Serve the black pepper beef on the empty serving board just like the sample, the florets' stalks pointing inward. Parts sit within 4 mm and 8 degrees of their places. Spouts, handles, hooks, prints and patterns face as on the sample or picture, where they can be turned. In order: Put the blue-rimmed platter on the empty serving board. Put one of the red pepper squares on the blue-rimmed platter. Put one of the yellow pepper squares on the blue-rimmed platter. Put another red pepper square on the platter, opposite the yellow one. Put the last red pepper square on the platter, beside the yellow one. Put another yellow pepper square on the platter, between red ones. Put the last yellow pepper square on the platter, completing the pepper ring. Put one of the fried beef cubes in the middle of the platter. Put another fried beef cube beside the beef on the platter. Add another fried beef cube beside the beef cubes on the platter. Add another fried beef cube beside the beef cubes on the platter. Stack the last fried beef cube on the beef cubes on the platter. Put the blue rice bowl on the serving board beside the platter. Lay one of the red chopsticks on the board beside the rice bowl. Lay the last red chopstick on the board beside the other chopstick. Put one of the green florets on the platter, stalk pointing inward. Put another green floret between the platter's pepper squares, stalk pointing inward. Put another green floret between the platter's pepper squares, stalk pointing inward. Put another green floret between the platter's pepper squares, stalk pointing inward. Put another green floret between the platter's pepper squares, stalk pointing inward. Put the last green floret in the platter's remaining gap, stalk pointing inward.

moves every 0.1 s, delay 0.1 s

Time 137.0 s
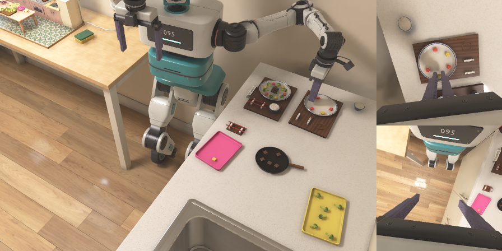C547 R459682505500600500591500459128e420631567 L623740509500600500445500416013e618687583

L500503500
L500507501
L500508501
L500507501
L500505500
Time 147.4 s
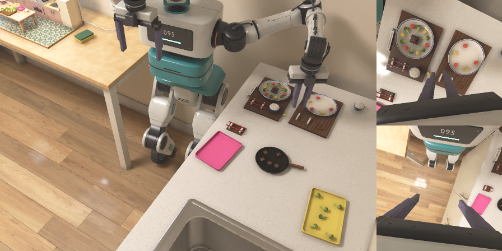C547 R459682505500600500591500459128e420631567 L604736496501600500600499506025e620678568

L492500500500483501500
L492500499500483501500
L492501499500483500500
L491501499500483500500
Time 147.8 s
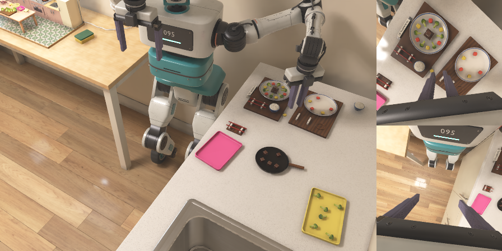C547 R460682505500600500591500459128e420631567 L601736495500600500595500532025e620676567

L491501499500483500500
L492502499500483500500
L493503499500484500500
L493504499500484500500
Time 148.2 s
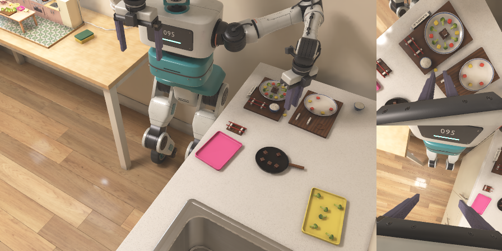C547 R460682505500600500591500459128e420631567 L597737495501600500584499555025e619674566

L495505498499484500500
L498507497499485501500
L501508498500488501500
L502508498500492500500
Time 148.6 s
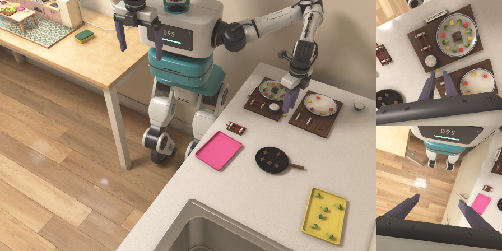C547 R460682505500600500591500459128e420631567 L596740494500600500569500572025e619672566

L502509497500496500500
L501508497
L501505499
hold
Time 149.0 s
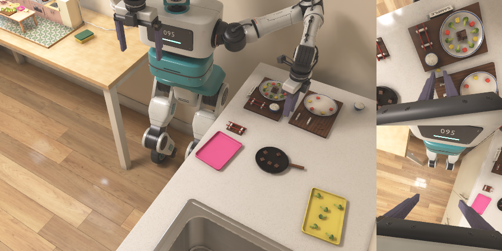C547 R460682505500600500591500459128e420631567 L597743493500600500567500575025e619672565

L500500500
hold
L500501500500500500497
L499504500500497500496e501503499
L498507500500494500500
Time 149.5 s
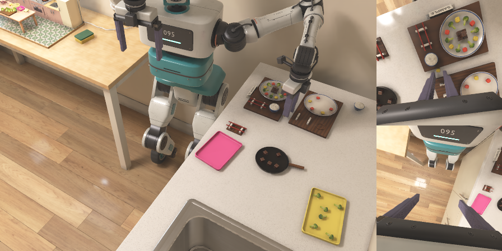C547 R459682505500600500591500459128e420631567 L596744493500600500565500576025e619673565

L498508500
L500508501500498500500
L500507500
L500504500
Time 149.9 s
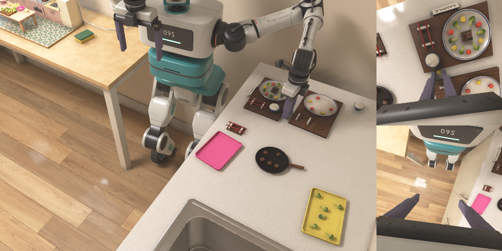C547 R460682505500600500591500459128e420631567 L596747493500600500562500579021e619673564

L500502500
hold
hold
L500500500500500500497
L500500500500500500496
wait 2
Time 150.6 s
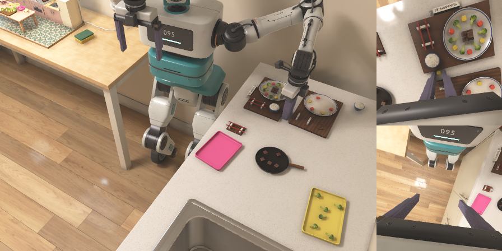C547 R460682505500600500591500459128e420631567 L596748493500600500562500579021e619673564

L500500500500500500497
hold
L500500500500500500497
hold
L500499500
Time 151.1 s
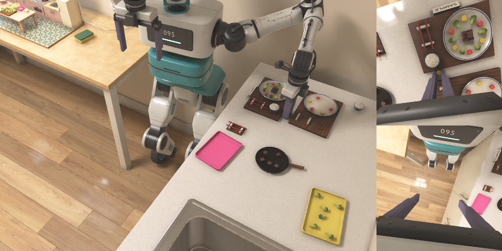C547 R460682505500600500591500459128e420631567 L596748493500600500562500579013e619673564

L500494500
L501489500500501500500
L505488502500507500500
L509489503500513500500
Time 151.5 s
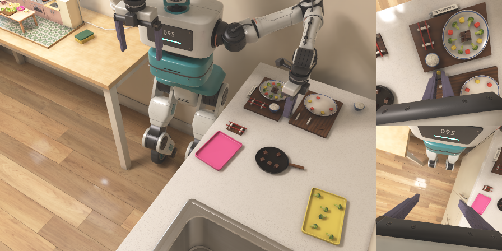C547 R459682505500600500591500459128e420631567 L597744493500600500565500576013e619673565

L512491505500515500500
L514493505500516500500
L515495506500517499500
L515495505500517499500
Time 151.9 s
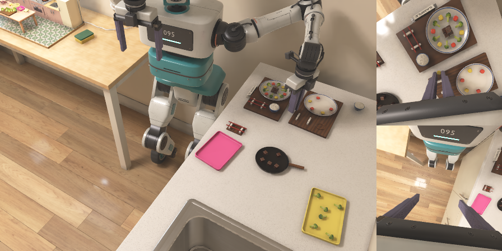C547 R460682505500600500591500459128e420631567 L603741496500600500582500557013e619674569

L515495505501518500500
L515496505501518500500
L516497506500518500500
L516497506500518500500e501509508
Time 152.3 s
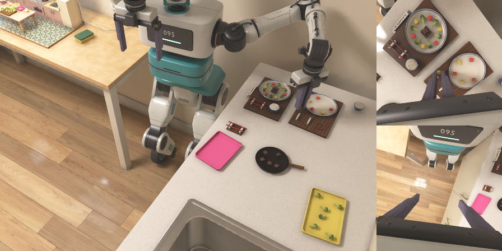C547 R460682505500600500591500459128e420631567 L610739498500600500594500533013e618675572

L515496505500518499500e501508506
L515497505500518499500
L516497506500519500500
L516497506500519500500
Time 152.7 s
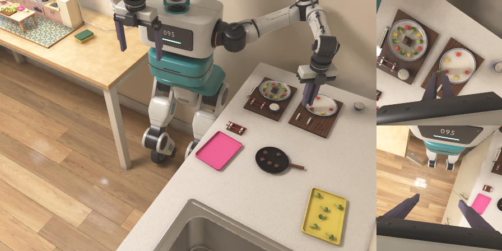C547 R459682505500600500591500459128e420631567 L617737500500600500600500505013e619678575

L516497505500518499500
L515497505500518499500
L515498506500519500500
L516498506501519500500
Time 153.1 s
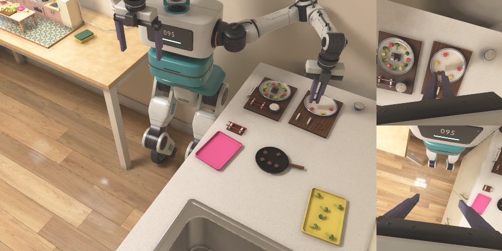C547 R459682505500600500591500459128e420631567 L624736503500600500597500476013e619680577

L516498506501518500500
L516498505500517500500
L516499505500517499500
L515499506500518499500
